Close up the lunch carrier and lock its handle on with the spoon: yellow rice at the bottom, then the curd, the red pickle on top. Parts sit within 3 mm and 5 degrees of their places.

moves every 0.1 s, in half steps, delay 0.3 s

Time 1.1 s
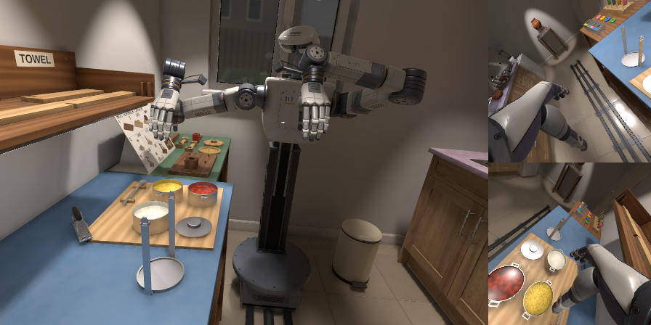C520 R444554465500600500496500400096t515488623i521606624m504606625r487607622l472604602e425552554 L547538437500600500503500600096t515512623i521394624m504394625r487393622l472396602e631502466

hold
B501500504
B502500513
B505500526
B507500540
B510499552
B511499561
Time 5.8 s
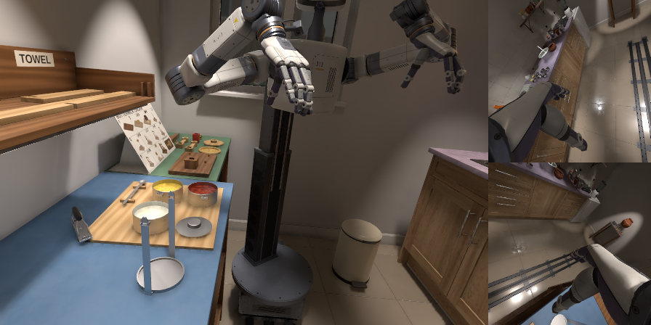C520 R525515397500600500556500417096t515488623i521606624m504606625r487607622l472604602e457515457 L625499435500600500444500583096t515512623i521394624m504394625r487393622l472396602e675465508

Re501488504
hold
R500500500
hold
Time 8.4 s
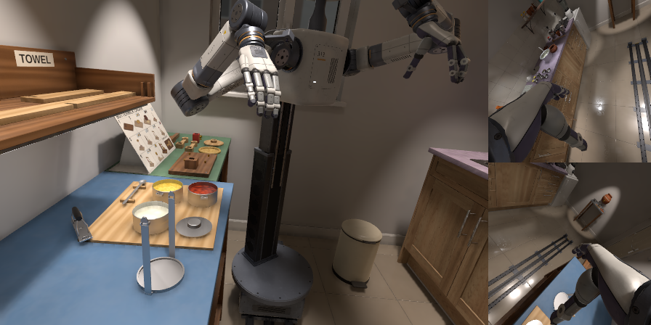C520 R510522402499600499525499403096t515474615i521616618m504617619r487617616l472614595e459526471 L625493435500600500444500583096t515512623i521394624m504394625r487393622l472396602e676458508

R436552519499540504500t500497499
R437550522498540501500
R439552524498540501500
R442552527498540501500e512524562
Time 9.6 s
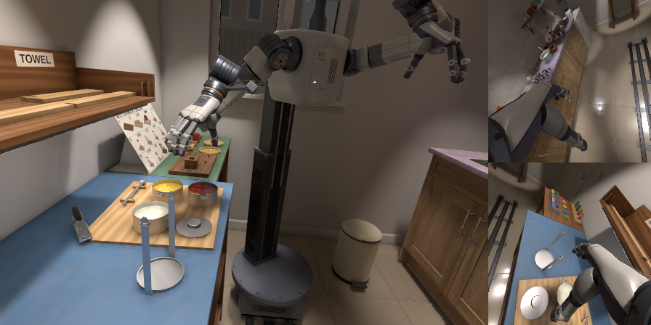C520 R474552417496600499444496417096t515478618i521616618m504617620r487617616l472614595e468546507 L625493435500600500444500583096t515512623i521394624m504394625r487393622l472396602e676458508

R457552551500542502500e529512548
R458550554500540502500
R460550556500540502500
R463552561500540502500
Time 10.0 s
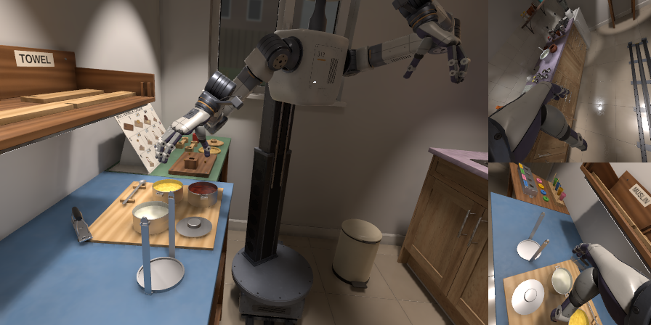C520 R464562426494600499424495436096t515478618i521616618m504617620r487617616l472614595e474550517 L625494435500600500444500583096t515512623i521394624m504394625r487393622l472396602e676458508

R464550563498542501500
R466550566498542501500e542510541
R466550564500540502500
R466552566500540502500
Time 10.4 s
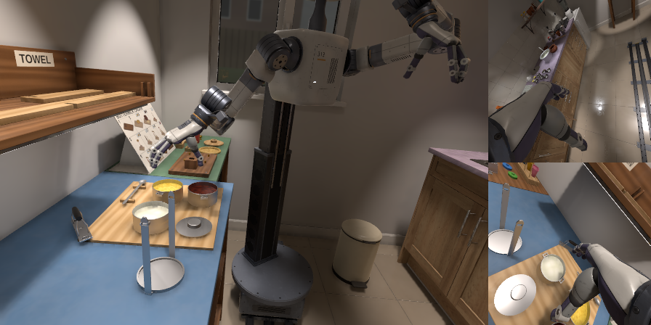C520 R456572437493600500409494459096t515478618i521616618m504617620r487617616l472614595e481553526 L625493435500600500444500583096t515512623i521394624m504394625r487393622l472396602e676458508

R466552566500540502500
R466550566500540502500
R466550564500540502500e535508517
R466548562498540501500e530506511
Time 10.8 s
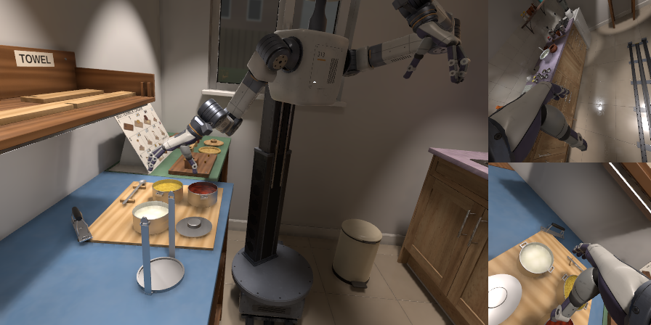C520 R449582450492600501401492486096t515478618i521616618m504617620r487617616l472614595e490555534 L625493435500600500444500583096t515512623i521394624m504394625r487393622l472396602e676458508

R467546560498538501500e527506509
R474538549500532500500e512500509
R481528535500522500500e489490512
R489514520500512500500e483488512
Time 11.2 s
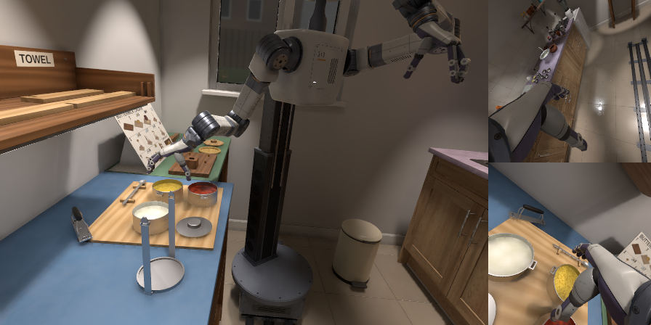C520 R442592463492600502401492514096t515478618i521616618m504617620r487617616l472614595e497557537 L625493435500600500444500583096t515512623i521394624m504394625r487393622l472396602e676458508

R496506509e490494508
Re498498501
hold
hold
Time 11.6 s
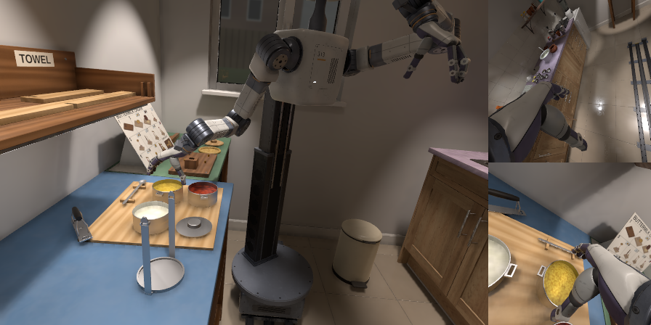C520 R438598470492600502405492530096t515478618i521616618m504617620r487617616l472614595e498556539 L625494435500600500444500583096t515512623i521394624m504394625r487393622l472396602e676458508

R500516502
R499532504
R501546504
R501552502e496498501
R500548500e485492503
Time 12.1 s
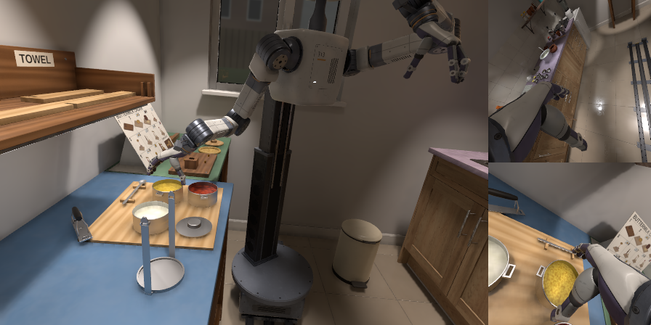C520 R438599471492600503405492531096t515478618i521616618m504617620r487617616l472614595e497556540 L625493435500600500444500583096t515512623i521394624m504394625r487393622l472396602e676458508

R498536500e481492504
R500520500e489496502
hold
hold
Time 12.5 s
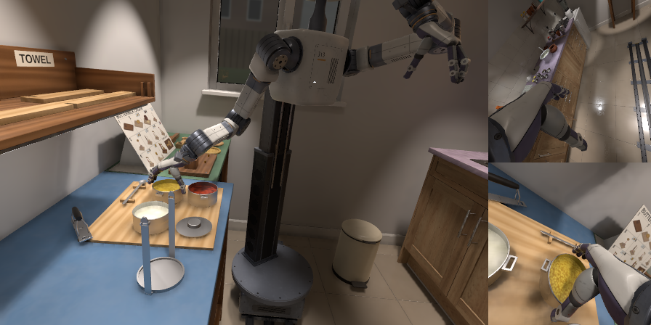C520 R438609471492600503405492530096t515478618i521616618m504617620r487617616l472614595e497555540 L625494435500600500444500583096t515512623i521394624m504394625r487393622l472396602e676458508

R500500500
hold
Rt500505503i500496503m500494503r500494503l500495504
hold
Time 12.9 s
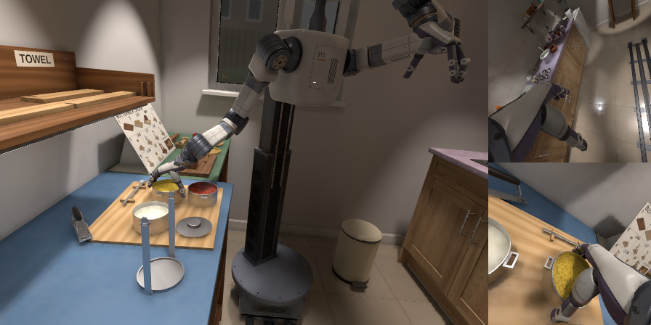C520 R438611471492600503405492530096t515478618i521616618m504617620r487617616l472614595e496555540 L625493435500600500444500583096t515512623i521394624m504394625r487393622l472396602e676458508

Rt500502501i500495503m500494503r500494503l500495504
Rt500499499i500499501m500495503r500495503l501491506
Ri500499500
Rm500496502r500496502
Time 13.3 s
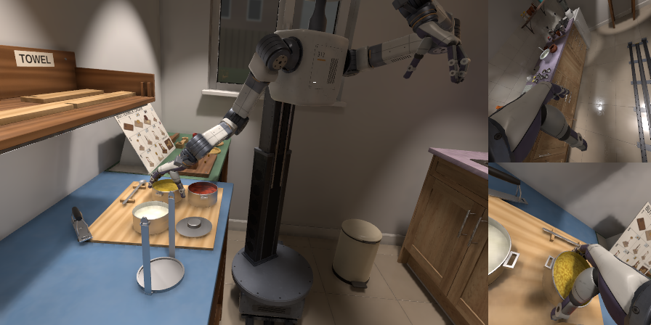C520 R438611471492600502405492530096t515480619i521614620m504612622r487612619l471610599e496555540 L625493435500600500444500583096t515512623i521394624m504394625r487393622l472396602e676458508

Rm500495501r500495501l500497502
Rm500495500r500495500l500496502
Rt500508503i500497501m500498500r500499500l500502499
Rt500522506i500490504m500495501
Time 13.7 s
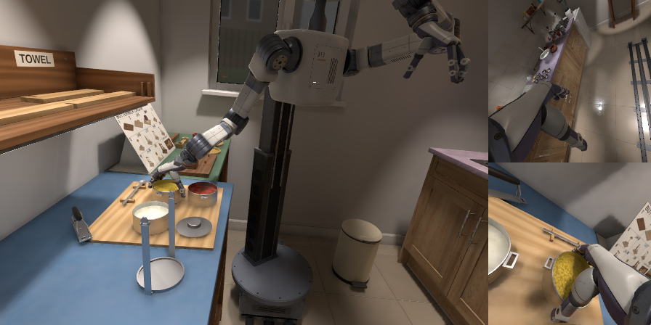C520 R438611471492600503405492530096t515478618i521613620m504607625r488607621l472602604e496555540 L625493435500600500444500583096t515512623i521394624m504394625r487393622l472396602e676458508

Rt500534507i499483505m500491502
Rt500532505i499482505m500487502r500493502
Rt500527503m501485501r501490502
Rt499527503
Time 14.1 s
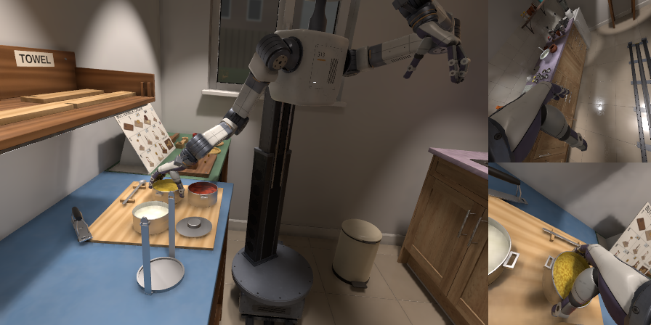C520 R438611471492600502405492530096t515487621i521611621m504608625r487606621l472603603e496555540 L625493435500600500444500583096t515512623i521394624m504394625r487393622l472396602e676458508

hold
Rt497526503
hold
R500500500
R500484498501500502500t496525502i500481505m501484501
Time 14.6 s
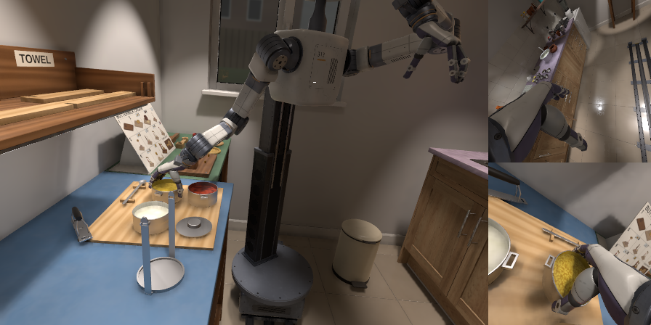C520 R438611471492600502405492531096t517489622i521611621m504608625r487606621l472603603e496555540 L625493435500600500444500583096t515512623i521394624m504394625r487393622l472396602e676458508

R501462494
R506436477
R510420457
R518418434500498500500t494523502m501482502r502488503e467506451
R519422420i499479506r502492502e461508433
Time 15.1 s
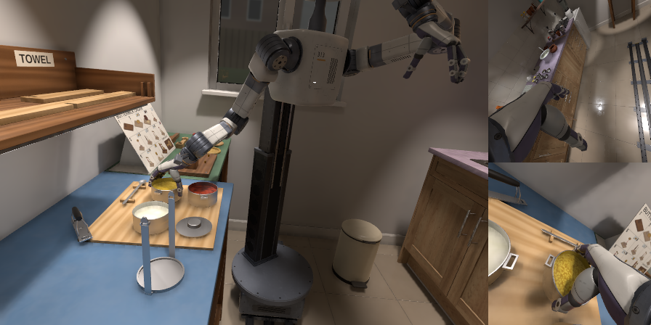C520 R438608471492600503405491530096t517491623i521612620m504609624r487607621l472603603e496555540 L625494435500600500444500583096t515512623i521394624m504394625r487393622l472396602e676458508

R521428413500498500500e462510419
R522428411t493522501e464512409
R521428413500498500500e465506405
R521428414e479508400
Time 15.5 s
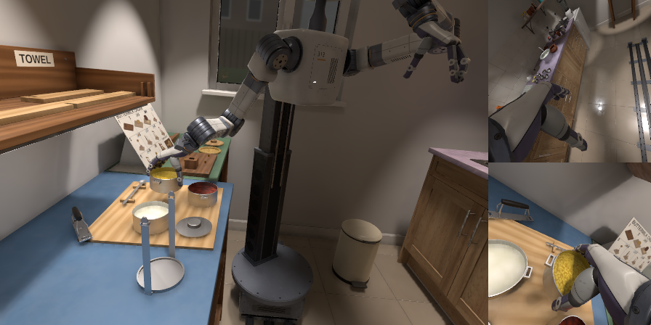C520 R441593460491600503405491530096t517490623i521613620m504610624r487608620l472603603e490556532 L625493435500600500444500583096t515512623i521394624m504394625r487393622l472396602e676458508

R519434420500498500500t493522501i499478506m502479502r502490503l500501500e534528387
R519442430e577540379
R520444433e588534375
R520438425500498500500t493521501r502488503e577512370
